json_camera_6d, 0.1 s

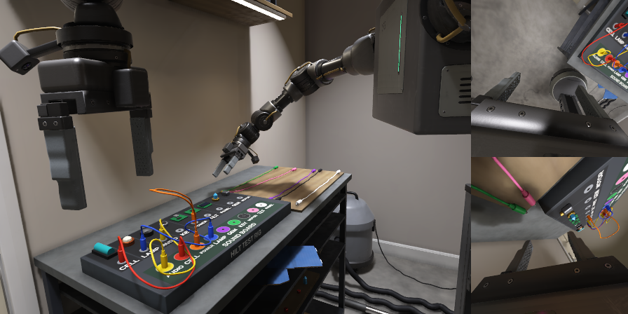R -52 56 1110, -49 72 -49, 54 -19 -82, 70. L -133 24 331, 5 98 19, 25 -20 95, 110. Base. Camera 364, -5 -98 -19
{"right": {"position": [-0.052, 0.056, 1.110], "rotation": [0.681, 0.668, 0.300, 0.544, -0.187, -0.818], "gripper": 0.070}, "left": {"position": [-0.133, 0.024, 0.331], "rotation": [-0.967, 0.001, 0.255, 0.250, -0.196, 0.948], "gripper": 0.110}, "base": [0.000, 0.000, 0.000]}

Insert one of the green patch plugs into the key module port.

{"right": {"position": [-0.052, 0.066, 1.138], "rotation": [0.485, 0.699, 0.526, 0.737, -0.003, -0.676], "gripper": 0.070}, "left": {"position": [-0.133, 0.024, 0.331], "rotation": [-0.967, 0.001, 0.256, 0.250, -0.196, 0.948], "gripper": 0.110}, "base": [0.000, 0.000, 0.000]}
